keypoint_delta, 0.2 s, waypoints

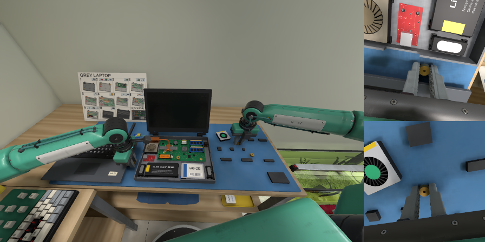R 298 513 409, 0 100 1, 100 0 -3, 17. L -220 505 287, 1 100 0, -2 0 -100, 17. Base. Camera 1333, 0 66 75, 100 0 0

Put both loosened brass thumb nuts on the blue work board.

R500501500516500499483500500 L500508500499499517498499483
